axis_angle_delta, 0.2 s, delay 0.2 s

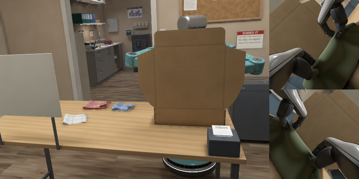R 554 -62 142, 47 -1 -88, 85 25 45, 1, tips 21 40 123, 20 58 125, 4 55 124. L 556 91 133, 47 -1 -89, -85 27 -45, 3, tips 16 -40 122, 22 -58 125, 5 -58 125. Base. Camera 1853 14 536, -93 -24 -27, -23 97 -7

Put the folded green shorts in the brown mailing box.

right position: -1.8 0.1 -1.3; rotation: 0.13 0.99 0.00 2.1; gripper: 0.0; thumb: -0.3 2.1 -0.9; index: 0.0 -1.6 -0.6; middle: 0.0 -0.7 -0.3
left position: -1.8 0.0 -1.1; rotation: 0.15 0.99 -0.01 2.1; gripper: 0.0; thumb: 0.2 -2.0 -0.8; index: -0.2 1.7 -0.7; middle: 0.0 0.8 -0.4
